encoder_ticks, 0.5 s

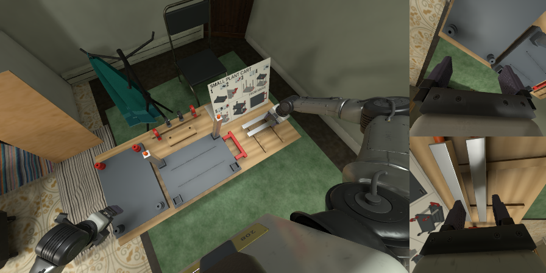R joints 43 74 -88 78 92 -40 -94, 374 -575 101, 8 9 -99, -99 -9 -9, 55. L joints -10 67 -16 139 53 -87 -102, 287 339 265, 8 -2 -100, 47 -88 6, 94. Torso joints 507. Base. Head -29 69. Camera 209 -27 870, 32 -17 -93, -48 -88 0
2535,2887,1042,2938,3096,1596,973,55,1935,2813,1869,3631,2653,1058,889,94,507,0,0,2048,1723,2831

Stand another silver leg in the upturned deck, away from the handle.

2533,2830,1031,2820,3244,1541,871,55,1934,2813,1869,3630,2652,1059,889,94,508,0,0,2048,1724,2831
